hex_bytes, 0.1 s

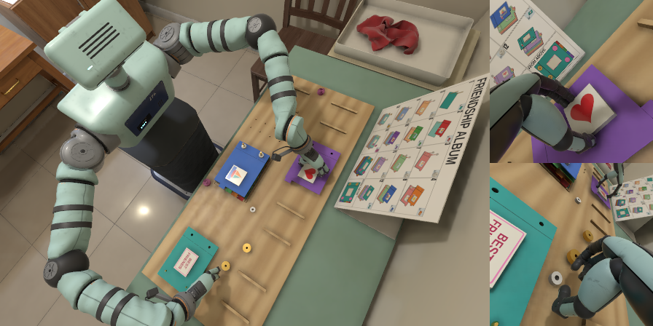R -199 738 -83, 0 100 0, 74 0 67, 15, tips 14 20 90, 14 59 92, 5 36 62. L 129 739 255, 0 100 0, -85 0 53, 51, tips 13 -9 104, 18 -72 105, 4 -73 105. Base. Camera 1551, -12 93 36, 99 13 0

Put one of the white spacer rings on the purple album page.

800800800800800800D0F8008008008008008008008008007E188F7848008008008D6800800800800800800800800800800800800
